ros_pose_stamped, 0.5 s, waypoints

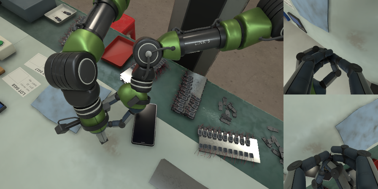R 496 -58 82, -11 -21 -97, -35 -91 23, 5, tips 0 -11 130, 12 9 131, -12 12 131. L 477 -39 97, 74 -36 -56, -1 84 -55, 0, tips 0 7 145, 12 -3 145, -12 -7 146. Camera 637 151 621, -49 -25 -84, -56 82 9
right_pose: {position: {x: 0.4962, y: -0.0582, z: 0.0820}, orientation: {x: 0.976, y: -0.181, z: -0.038, w: 0.113}}
right_gripper: {position: 0.0046}
right_thumb: {thumb_x: 0.0000, thumb_y: -0.0114, thumb_z: 0.1299}
right_index: {index_x: 0.0115, index_y: 0.0087, index_z: 0.1306}
right_middle: {middle_x: -0.0115, middle_y: 0.0118, middle_z: 0.1312}
left_pose: {position: {x: 0.4769, y: -0.0387, z: 0.0966}, orientation: {x: -0.122, y: 0.876, z: -0.258, w: 0.388}}
left_gripper: {position: 0.0000}
left_thumb: {thumb_x: 0.0000, thumb_y: 0.0069, thumb_z: 0.1448}
left_index: {index_x: 0.0115, index_y: -0.0030, index_z: 0.1451}
left_middle: {middle_x: -0.0115, middle_y: -0.0074, middle_z: 0.1460}

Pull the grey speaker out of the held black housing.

right_pose: {position: {x: 0.4958, y: -0.0588, z: 0.0822}, orientation: {x: 0.976, y: -0.181, z: -0.037, w: 0.113}}
right_gripper: {position: 0.0000}
right_thumb: {thumb_x: 0.0000, thumb_y: -0.0073, thumb_z: 0.1276}
right_index: {index_x: 0.0115, index_y: 0.0064, index_z: 0.1305}
right_middle: {middle_x: -0.0115, middle_y: 0.0093, middle_z: 0.1296}
left_pose: {position: {x: 0.4760, y: -0.0386, z: 0.0964}, orientation: {x: -0.122, y: 0.876, z: -0.259, w: 0.389}}
left_gripper: {position: 0.0003}
left_thumb: {thumb_x: 0.0000, thumb_y: 0.0044, thumb_z: 0.1439}
left_index: {index_x: 0.0115, index_y: -0.0025, index_z: 0.1453}
left_middle: {middle_x: -0.0115, middle_y: -0.0025, middle_z: 0.1441}
